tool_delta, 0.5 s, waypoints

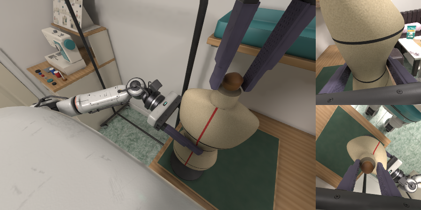R 127 134 171, -1 100 0, -100 -1 9, 43. L 136 343 169, 79 25 -56, -58 0 -82, 82. Base. Camera 587, 0 75 66, 100 0 0

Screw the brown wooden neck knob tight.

R500500499501499423477 L500500500500500500489
